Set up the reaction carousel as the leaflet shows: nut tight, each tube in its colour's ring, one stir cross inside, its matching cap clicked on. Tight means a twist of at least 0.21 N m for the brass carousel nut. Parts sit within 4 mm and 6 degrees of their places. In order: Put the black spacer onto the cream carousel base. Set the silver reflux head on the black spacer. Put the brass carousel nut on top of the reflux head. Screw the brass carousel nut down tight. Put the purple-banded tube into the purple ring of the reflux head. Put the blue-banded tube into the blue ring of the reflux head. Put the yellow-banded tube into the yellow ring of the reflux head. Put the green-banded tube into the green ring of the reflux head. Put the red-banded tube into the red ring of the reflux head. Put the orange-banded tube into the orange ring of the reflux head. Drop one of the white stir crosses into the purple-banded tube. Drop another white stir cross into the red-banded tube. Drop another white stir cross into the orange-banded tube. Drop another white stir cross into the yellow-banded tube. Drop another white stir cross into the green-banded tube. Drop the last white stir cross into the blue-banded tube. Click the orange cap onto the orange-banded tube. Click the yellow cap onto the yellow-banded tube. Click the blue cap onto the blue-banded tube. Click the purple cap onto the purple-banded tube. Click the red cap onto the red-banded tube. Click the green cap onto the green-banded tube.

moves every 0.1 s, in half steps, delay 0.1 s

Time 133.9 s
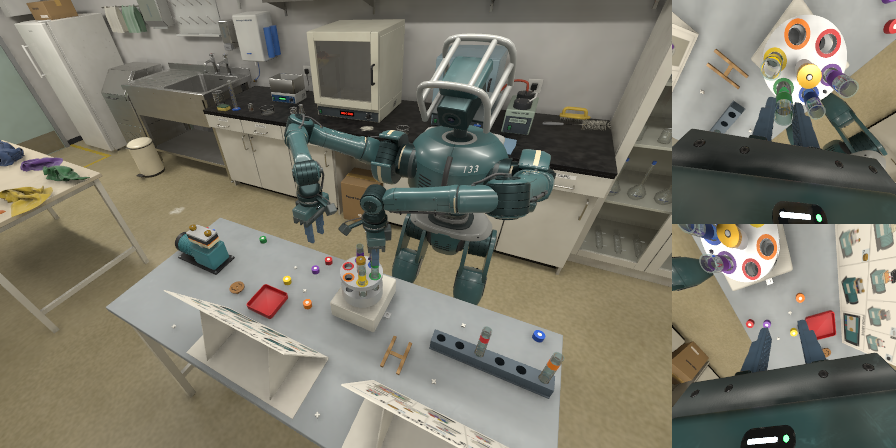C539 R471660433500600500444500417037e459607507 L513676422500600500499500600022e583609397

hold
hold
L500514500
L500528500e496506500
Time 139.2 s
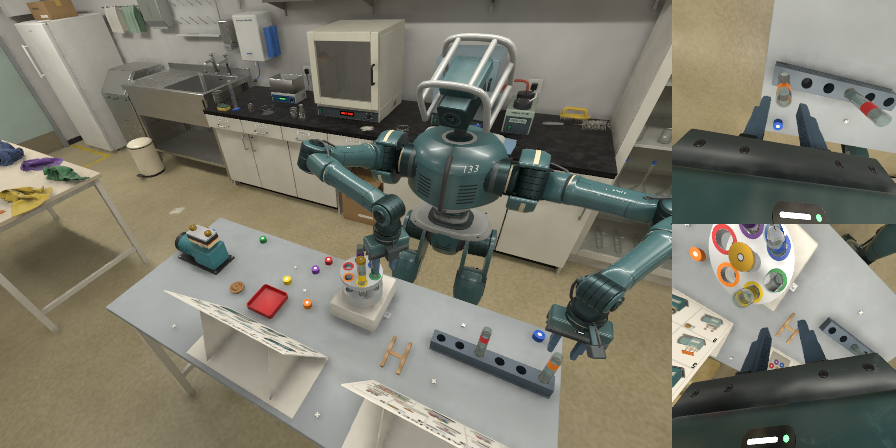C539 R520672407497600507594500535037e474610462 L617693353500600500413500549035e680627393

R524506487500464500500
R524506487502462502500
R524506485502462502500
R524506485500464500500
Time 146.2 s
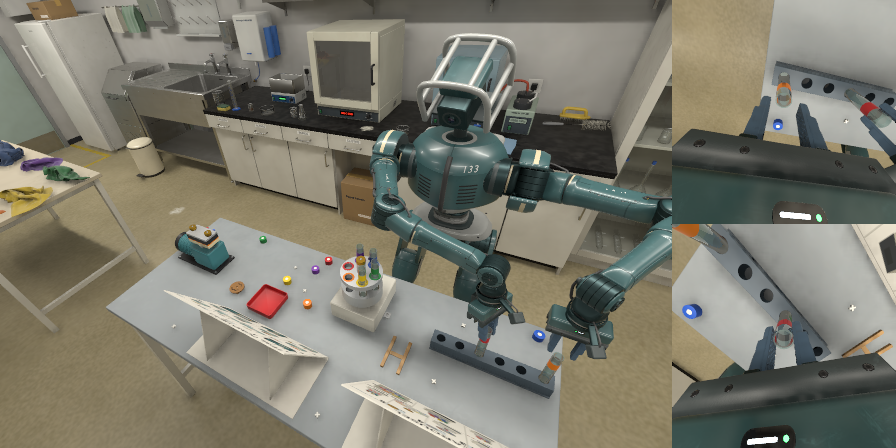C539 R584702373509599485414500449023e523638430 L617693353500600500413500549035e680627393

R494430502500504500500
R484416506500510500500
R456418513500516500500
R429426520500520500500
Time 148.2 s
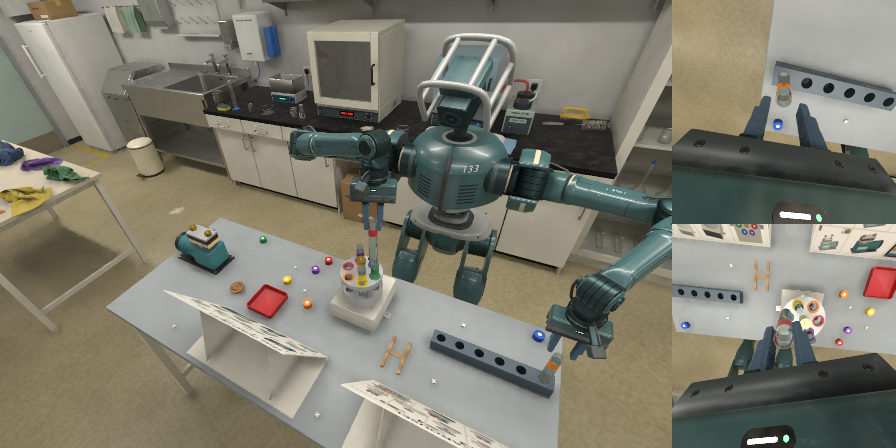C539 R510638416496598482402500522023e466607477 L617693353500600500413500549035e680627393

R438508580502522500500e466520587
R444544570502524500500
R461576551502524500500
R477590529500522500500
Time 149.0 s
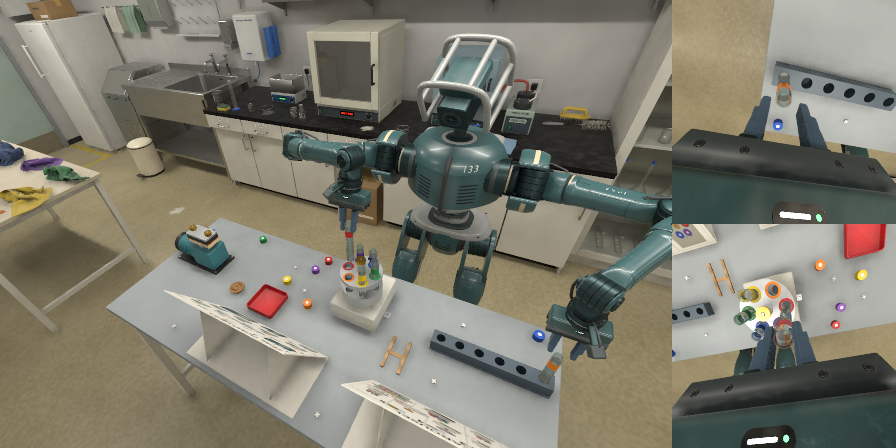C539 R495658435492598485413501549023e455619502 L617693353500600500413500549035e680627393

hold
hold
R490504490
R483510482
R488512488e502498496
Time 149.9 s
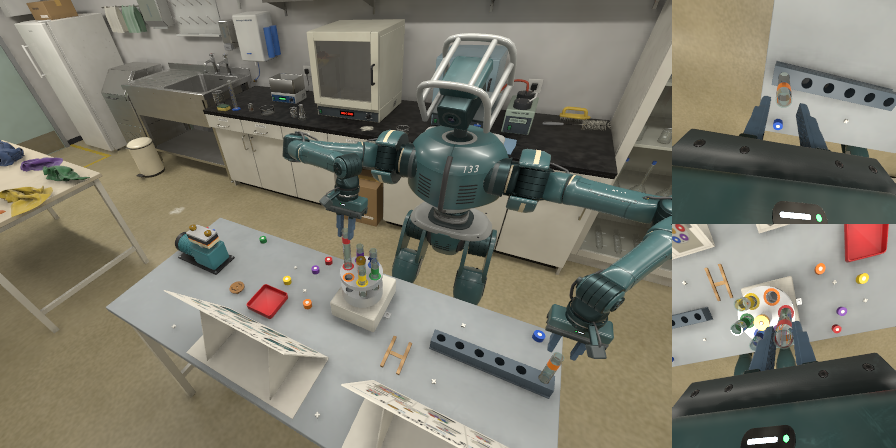C539 R493662432492598484413500549023e455620502 L617693353500600500413500549035e680627393

R500510500
R500506500
R500502500
hold
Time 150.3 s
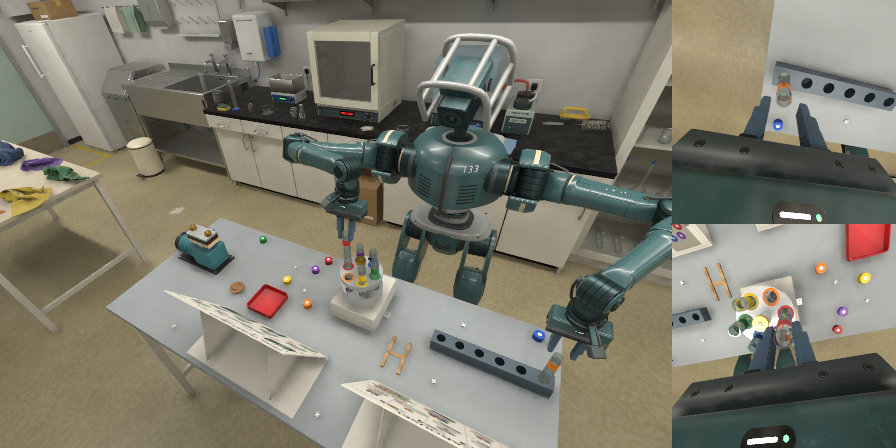C539 R493663432492598484413500549023e455621502 L617693353500600500413500550035e680627393

hold
R500520500
R500540498
R500548500
R500544500
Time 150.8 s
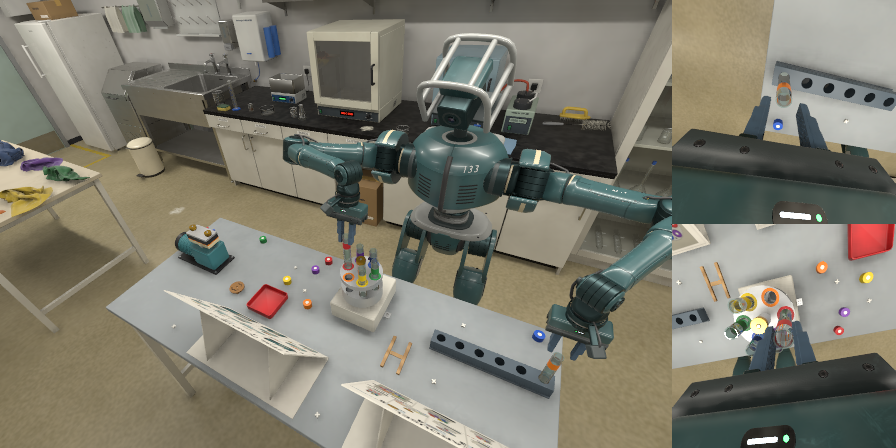C539 R493668432492598485413500549023e454623502 L617693353500600500413500549035e680627393

R500532500
R500518500
R500510500
R500508500
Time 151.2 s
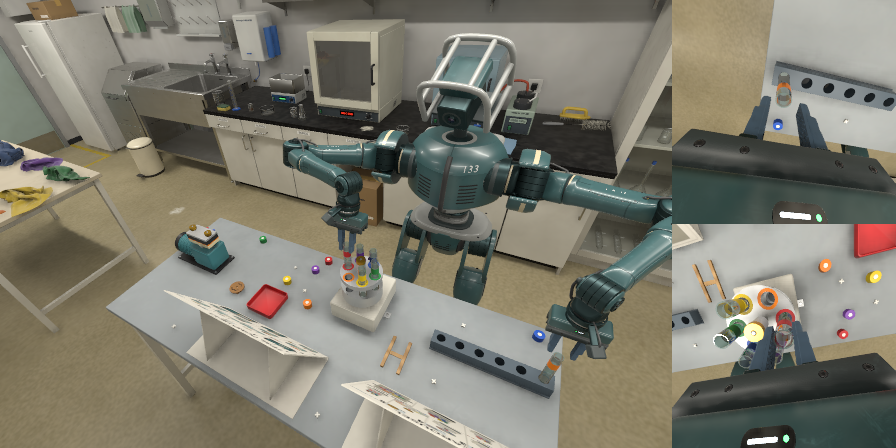C539 R493675432492598484413500550023e454626502 L617693353500600500413500549035e680627393

R500510500
R500510500
R500506500
hold
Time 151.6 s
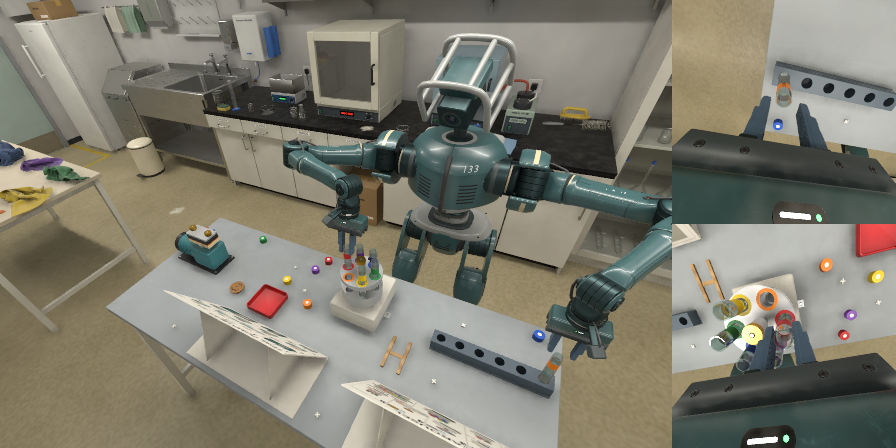C539 R493677432492598484413500550023e454627502 L617693353500600500413500549035e680627393

hold
R500514502 L500522500
R500528502 L500544500
R502526500 L500550498
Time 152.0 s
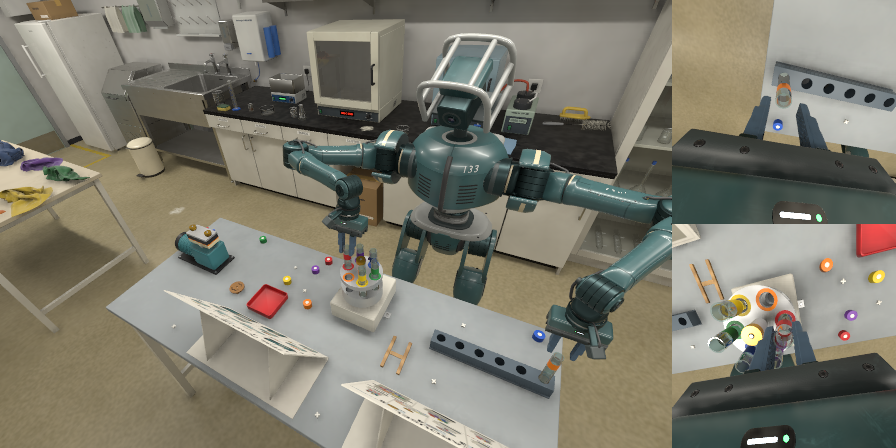C539 R493678432492598484413500550023e454627502 L617695353500600500413500549035e680628392

R500518500502500500500 L500542498
R500508500 L500524500
L500508500
hold
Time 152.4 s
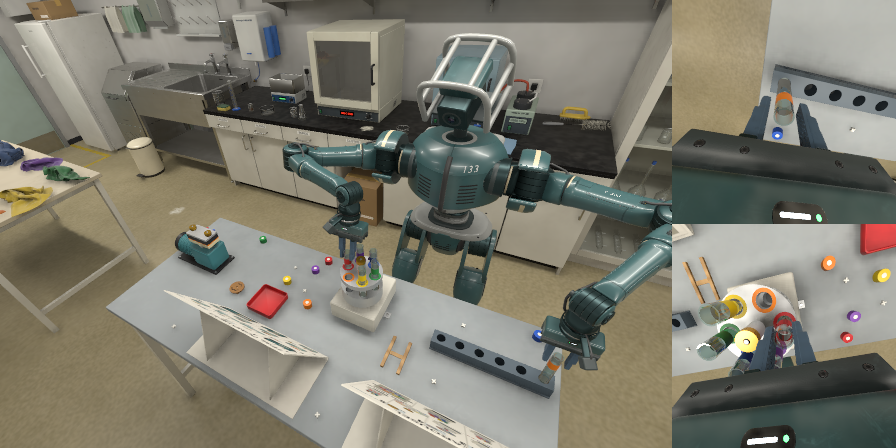C539 R493683432491598485413500550023e454629502 L617704353500600500413500549035e679630391

hold
R500502500500500500513 L500500500500500500481
hold
hold
hold
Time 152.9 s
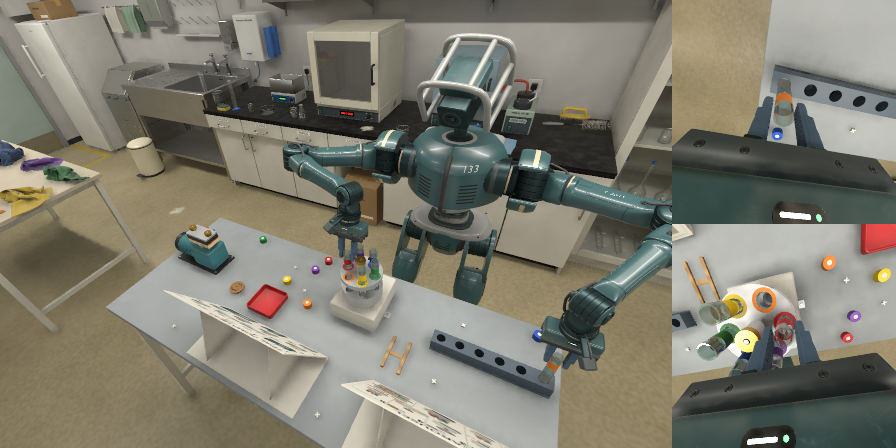C539 R493683432491598485413500550032e454629502 L617704353500600500413500549025e679630391

hold
hold
R500490500 L500486500500500500491
R500472500e502482502 L500466500
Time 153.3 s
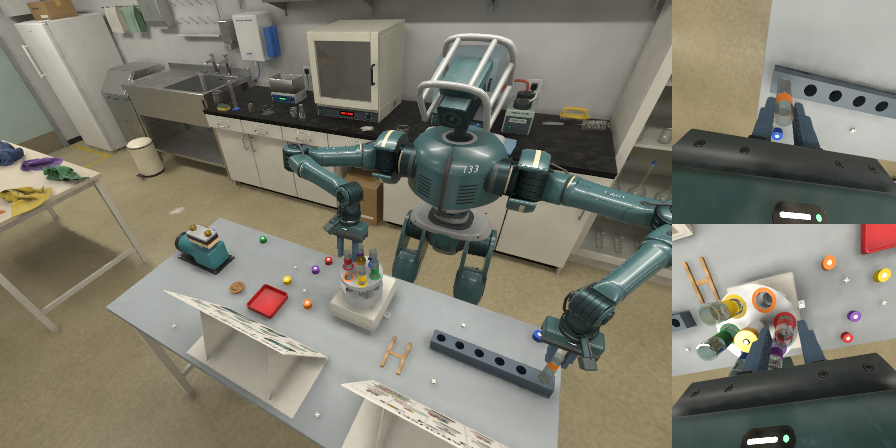C539 R493683432491598485413500550036e454629502 L617704353500600500413500549023e679630391

R498456496 L500448500500496500500
R494448490 L500438500500488500500
R485454474 L500444500502480500500
R471468449 L500458500500472500500
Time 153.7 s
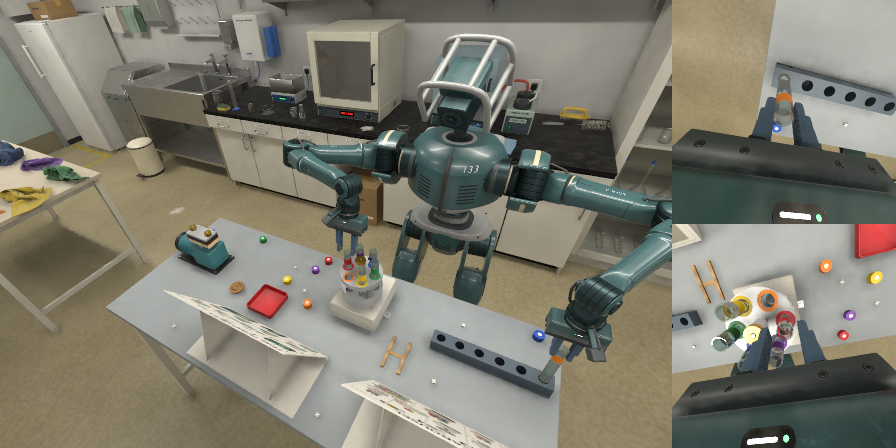C539 R492673430491598485413500549036e454624500 L617692353500600500410500544023e681628393

R468482443 L500472500500470500500e500488502
R473492453 L498482500500476500500
R483498472 L500488500500484498500
hold
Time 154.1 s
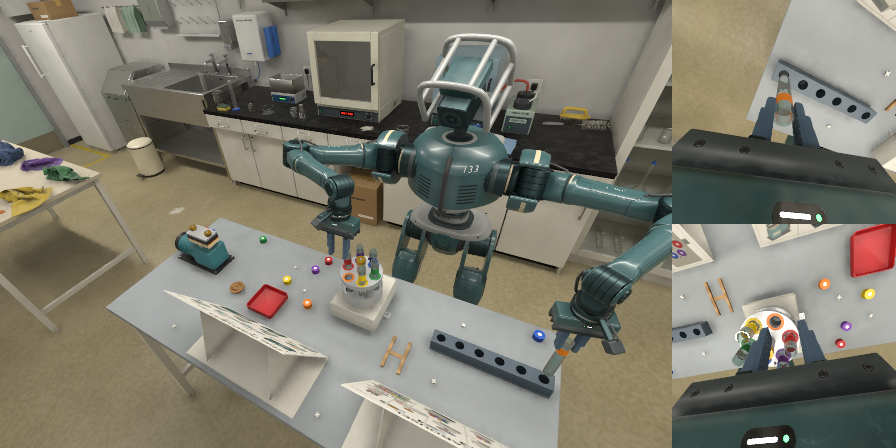C539 R486669420492599485413500549036e455623495 L617687353500600500404500527023e681626393

hold
R500500500
hold
B500499500
B500497500
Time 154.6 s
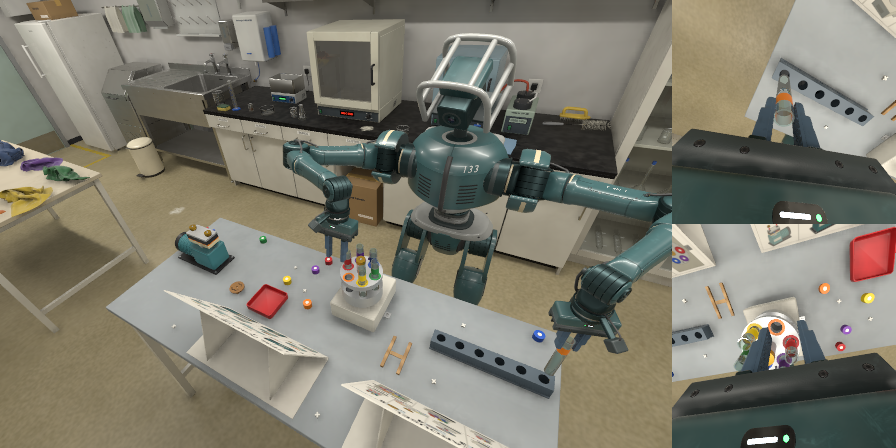C539 R486670419492598485413500549036e455623494 L617686353500600500403500524023e680626393

B501494500
B502491500
B502487500
B502484499
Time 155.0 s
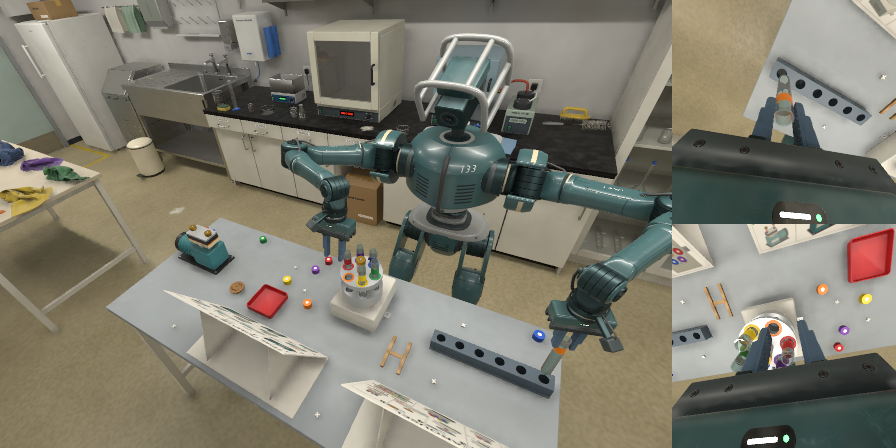C539 R483670420492598485413500549036e453623495 L615686354500600500403500524023e678626394

B502482499
R500500500 B503479500
B504476500
B504474500
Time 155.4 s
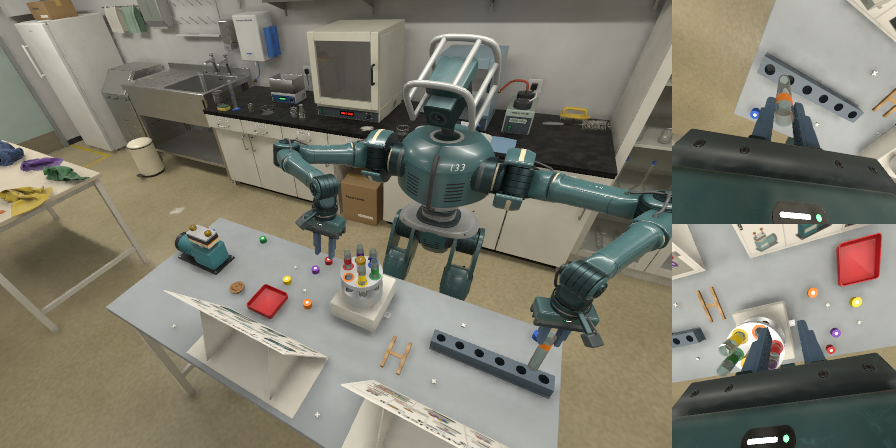C539 R476670423492598485413500550036e446623498 L607686357500600500403500524023e671626397

B504472499
B504469499
B505467500
B505466500
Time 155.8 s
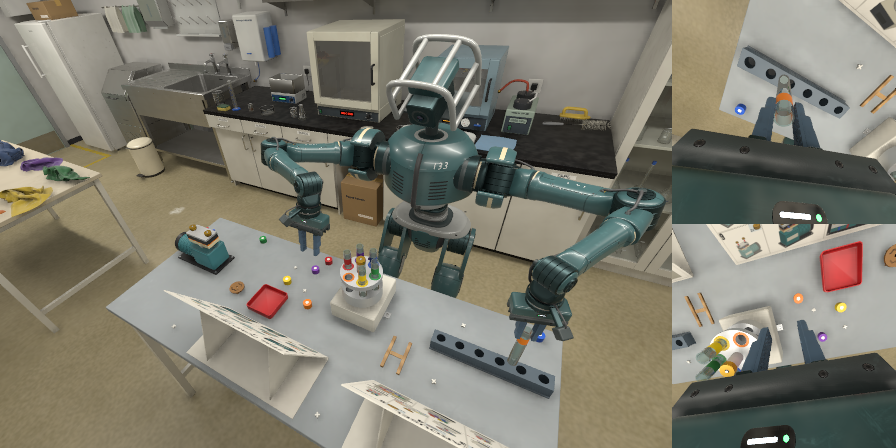C539 R464669428492598485413500550036e434623503 L595686361500600500403500525023e659626401

B505465499
B505463499
B506462500
B506462500
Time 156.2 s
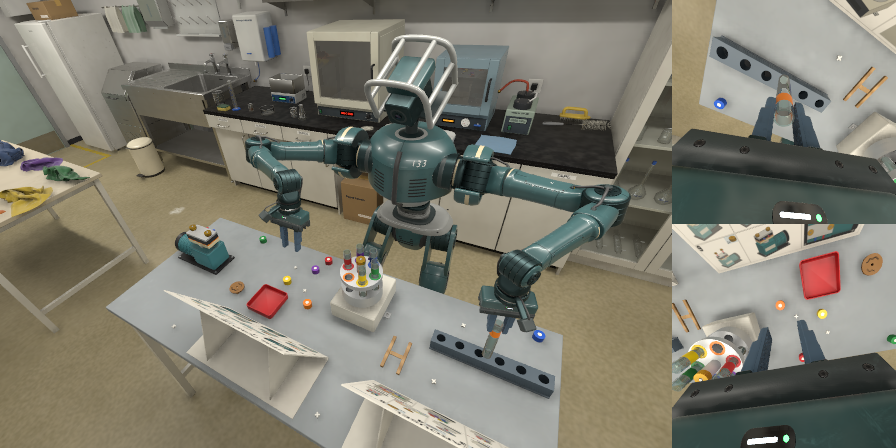C539 R447669434492598485413500550036e415623510 L578686367500600500403500525023e640626408

B505461499
L500500500 B505461499
B506461499
B506462500
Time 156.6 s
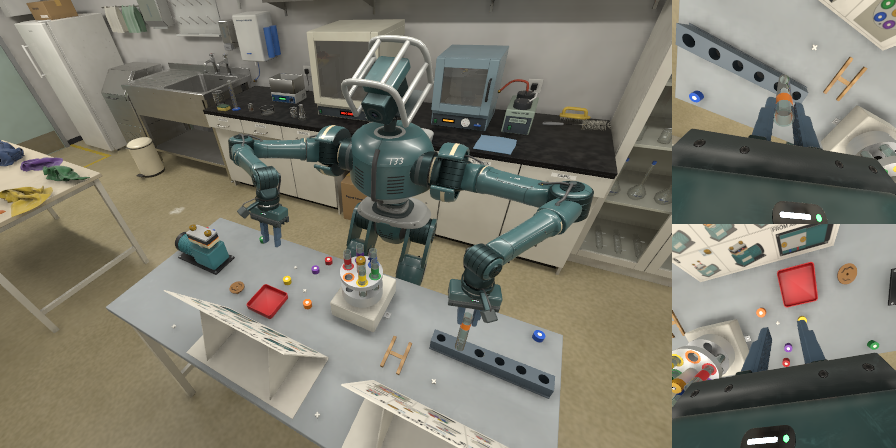C539 R433670440492598485413500550036e403623515 L564686373500600500403500525023e628626413

B505463500
B505463499
B505464499
B505466500
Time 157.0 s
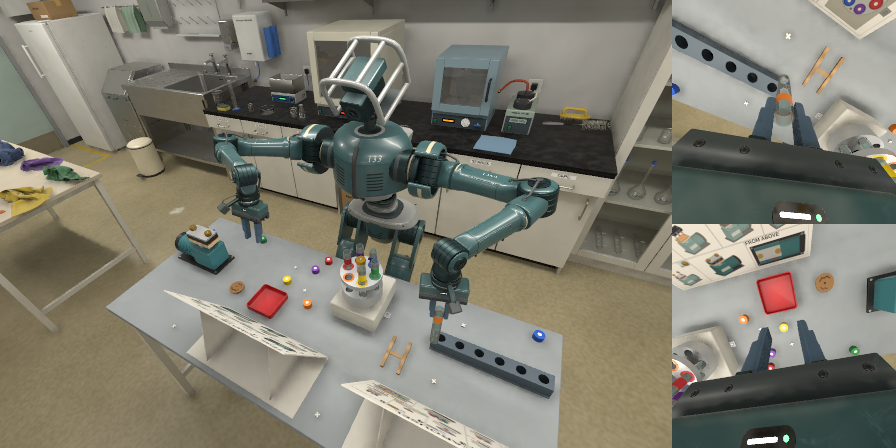C539 R415669447491598485413500550036e384623523 L546686380500600500403500525023e608626420

B505468500
B505469499
B504471499
B504474500
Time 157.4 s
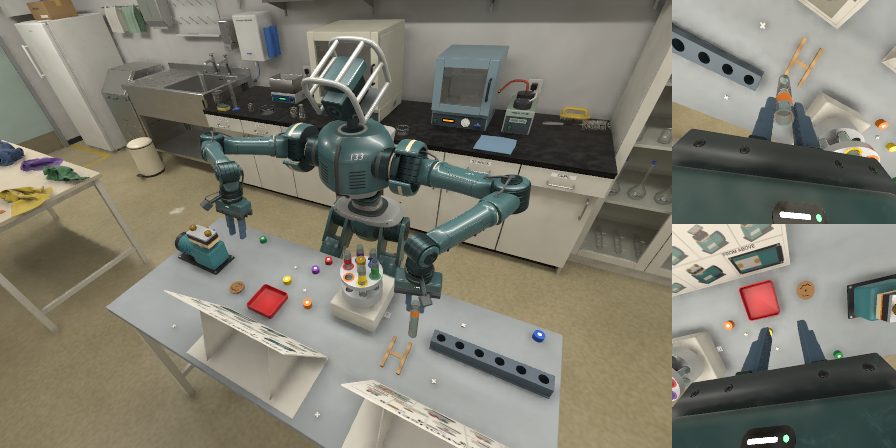C539 R403670452492598485414500550036e374623527 L534686384500600500403500525023e598626424

B503476500
B503479500
B503481500
B502484500
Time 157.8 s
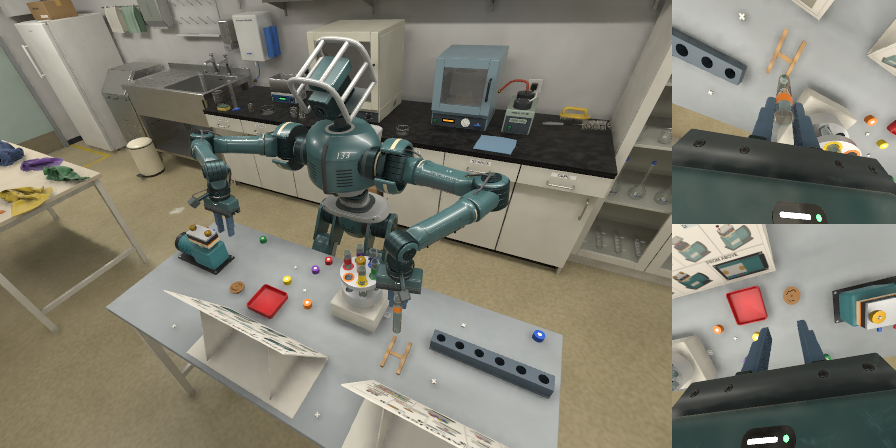C539 R393670456492598485414500550036e364623531 L524686388500600500403500525023e588626428

B502487499
B501491499
B501494500
hold
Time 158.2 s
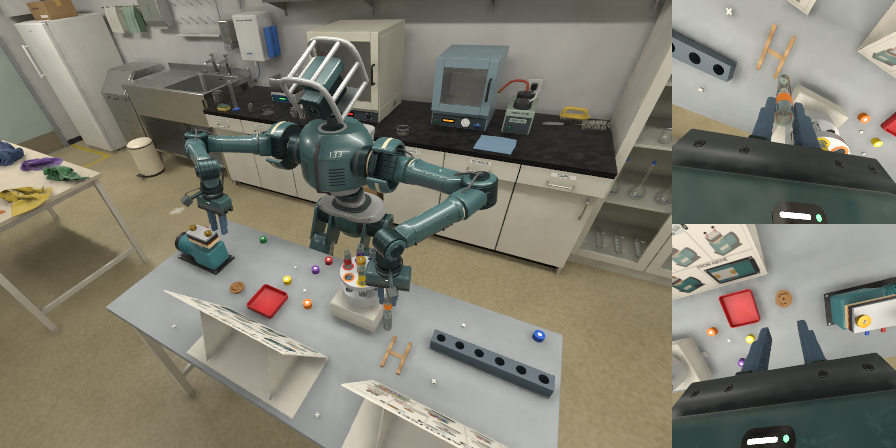C539 R388670458492598485414500550036e358623533 L518686390500600500403500526023e582626430

hold
L500496500
L500472500500502500500
L498442502500506500500
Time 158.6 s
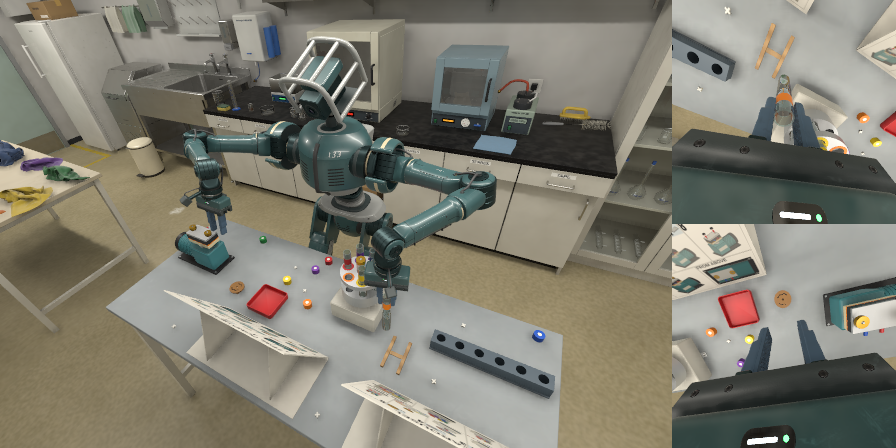C539 R387670458491598485414500550036e358623533 L518686391500600500403500525023e582626430

L496416506500508500500
L490400512500508500500
L483396522500508500500
L477398531500510500500e484458500
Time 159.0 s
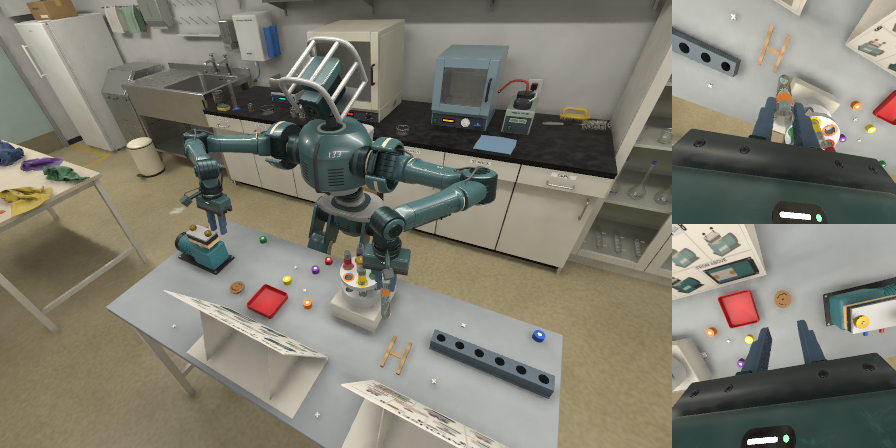C539 R387670458491598485414500550036e358623533 L517669392500600500405500530023e581622430

L469406543500510500500
L459416553502510500500
L450434567502510500500
L444450574500508500500
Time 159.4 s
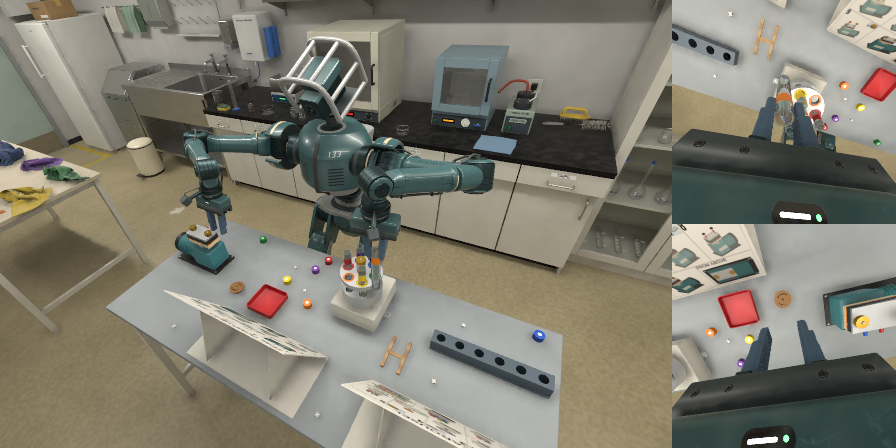C539 R387670458491598485414500550036e358623533 L509646403500600500408500539023e575611430

L442476580500508500500e470462497
L444504578502510500500
L456546561502510500500
L469578541502510502500
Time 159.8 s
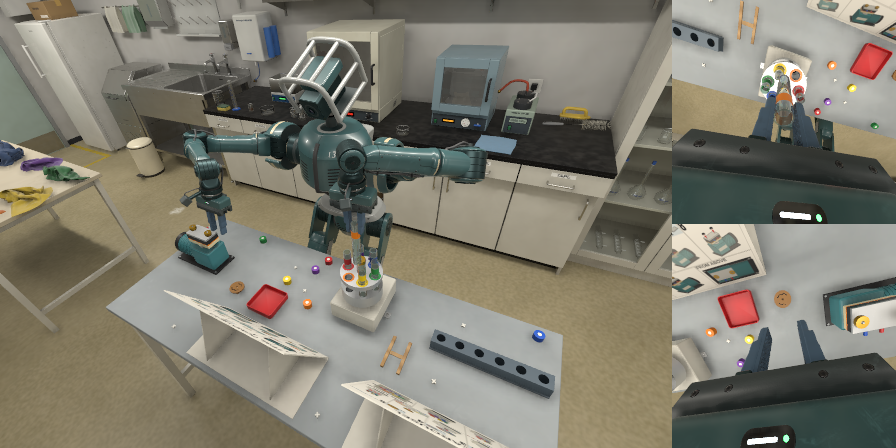C539 R387670458491598485414500550036e358623533 L498642419501600499410501544023e570606429

L483578522502508502500
L496558508
L500530502500502500500e506504500
L500510500e502498502
